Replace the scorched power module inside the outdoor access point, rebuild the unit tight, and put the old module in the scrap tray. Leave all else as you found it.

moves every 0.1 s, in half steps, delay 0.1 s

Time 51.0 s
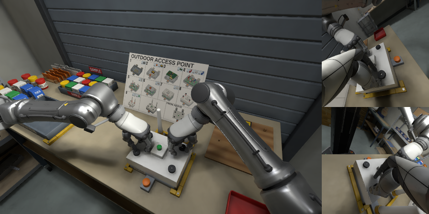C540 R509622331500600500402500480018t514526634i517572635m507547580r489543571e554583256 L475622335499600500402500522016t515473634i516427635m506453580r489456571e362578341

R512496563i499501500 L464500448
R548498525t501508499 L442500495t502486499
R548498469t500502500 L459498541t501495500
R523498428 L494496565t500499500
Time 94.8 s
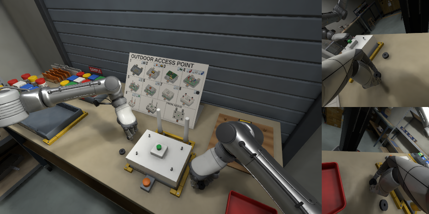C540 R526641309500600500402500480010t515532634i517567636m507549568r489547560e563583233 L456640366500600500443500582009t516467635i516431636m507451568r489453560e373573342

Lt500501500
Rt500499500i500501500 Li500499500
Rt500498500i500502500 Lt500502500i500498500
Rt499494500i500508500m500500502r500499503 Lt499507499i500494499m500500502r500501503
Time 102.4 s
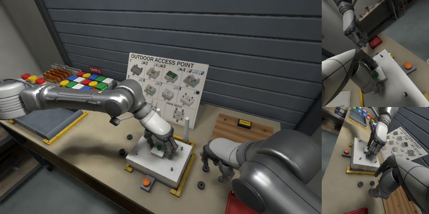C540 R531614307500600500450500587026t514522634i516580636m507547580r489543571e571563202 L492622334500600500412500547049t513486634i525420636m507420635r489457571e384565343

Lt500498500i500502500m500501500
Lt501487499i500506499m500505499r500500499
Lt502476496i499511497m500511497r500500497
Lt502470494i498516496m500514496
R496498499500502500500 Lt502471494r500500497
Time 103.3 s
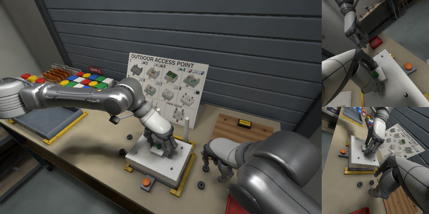C540 R531614308500600500459500591026t514522634i516580636m507547580r489543571e571564202 L492620334500600500412500547044t513484634i525423636m507423635r489457566e384564343

R500498503500536500500 L497440497t502469493r500499497e506464505
R500498503501536499500 L496438499t502469493r500499497e506462505
R499498504501536499500 L489444503t502469493r500499498e499472504
R499498504500536500500 L479456508t502469493r500499498e487478505
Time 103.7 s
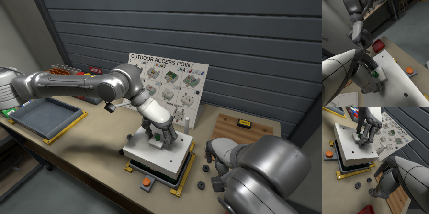C540 R532614309500600500485500599026t514522634i516580636m507547580r489543571e570569202 L492608334500600500412500547044t513483634i525423636m507423635r489455562e383557344

R499498504500536500500 L457474523t502469493r500499499e469486507
R499498504500536500500 L436488533t502469493r500499499e449496507
R499498504499536499500 L419496543t502469493e437500507
R499498504500536497500 L414498546t502469493e434500504
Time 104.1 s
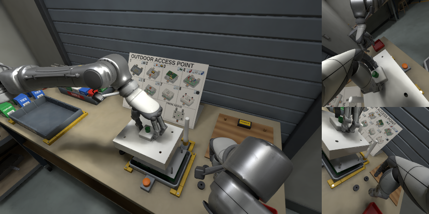C540 R533614310499600500513500599026t514522634i516580636m507547580r489543571e568576205 L482603340501600500412501547044t513484634i525423636m507423635r489454560e375554346

R499496504500536497500 L413498547t502469493
R500498503500534500500 L413498547499500501500t502469493
R500498503500530500500 L411498548t502469493
R500498503499522499500 L414496548t502469493
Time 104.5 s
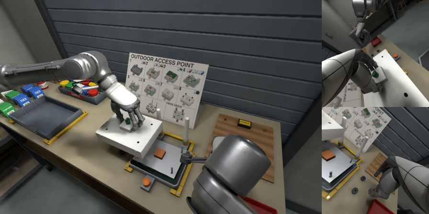C540 R533614311500600500539500592026t514522634i516580636m507547580r489543571e566582211 L463603351501600499412501547044t513484634i525423636m507423635r489454560e359554346

R499498501499512499500 L413496547t501469493e440496491
L411496548t501469493e446490491
L414498548t501469493
L418498552t501469493
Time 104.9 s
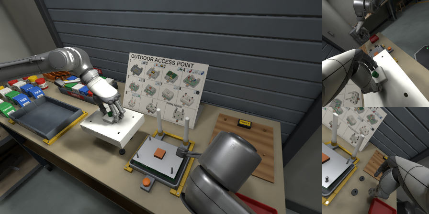C540 R533614312500600500546500589026t514522634i516580636m507547580r489543571e565584214 L444603362501600499412501547044t513484634i525423636m507423635r489454560e344553344

L433498566t501469493
L448498580t501469493
L472500589t501469493
L493506589t501469493e564500516
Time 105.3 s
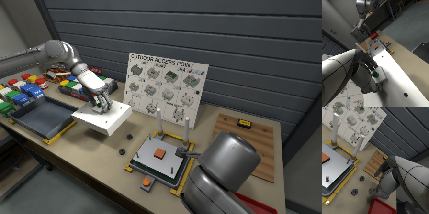C540 R533614312500600499546500589026t514522634i516580636m507547580r489543571e565584214 L431603378501600499412501547044t513484634i525423636m507423635r489454560e339554342

L503524576t501469493e573508516
L504542558t501469493i499516496e564518510
L503560532t501469493e547526505
L501570514t501469493
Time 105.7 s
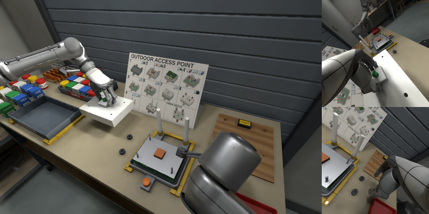C540 R533614312500600499546500589026t514522634i516580636m507547580r489543571e565584214 L431611393500600498412501547044t513484634i526423636m507423635r489454560e351556345

R497496497 L500572503t501469493
L501566499t501469493
L500550497t501469493
L498532496t501469493
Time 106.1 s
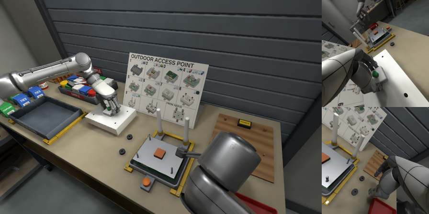C540 R533614312500600499546500589026t514522634i516580636m507547580r489543571e566584214 L431626394500600499412501547044t513484634i526423636m507423635r489454560e355564344

L498520496t501469493
L499512499t501469493
Lt501469493
Lt501469493
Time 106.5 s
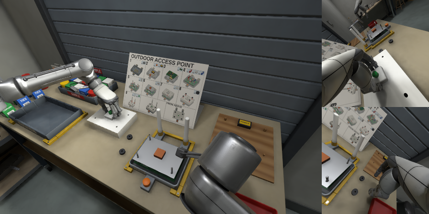C540 R533614312500600499546500589026t514522634i516580636m507547580r489543571e566584214 L431631394500600499412500547044t513484634i526423636m507423635r489454560e356567344

Lt501469493
Lt501469493
L497500497t500477496i498512497m500511497
L496500499t500492499i499504499m500504499
L493498499t500501500i500499500m500499500
hold
Li500499500m500499500
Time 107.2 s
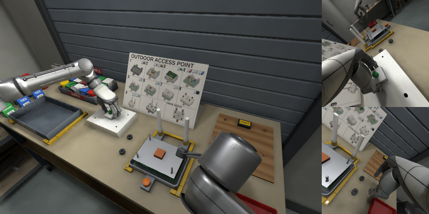C540 R533614312500600499546500589026t514522634i516580636m507547580r489543571e565584214 L431631395500600499412500547047t513485634i526422636m507422635r489454560e356567344

Lt500501500i500499500m500499500
L499496499t500502500i500497500m500497500
L499488499t499505500i500492500m500492500r500501503
L499474499t499506500i500489500m500490500r500502506
L500452494t500503500r500503507e499474504
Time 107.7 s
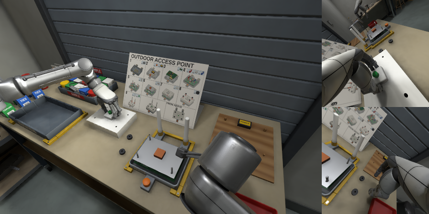C540 R533614312500600499546500589026t514522634i516580636m507547580r489543571e566584214 L431630395500600499412500547054t512488634i526418636m507418635r489454561e356567344

L505438488t500499500r500502507e499468507
L520444475e499474504
L537464460t500498500r500500503e503488503
L555482444e506498500
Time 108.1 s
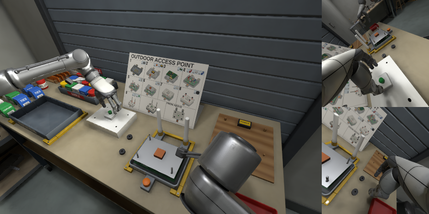C540 R533614312500600499546500589026t514522634i516580636m507547580r489543571e565584214 L433619392500600499412500547063t512490634i526410636m507410635r489457569e353561344

L567496431t500499500r500500501e511502500
L571500427
L571498427
L568500427
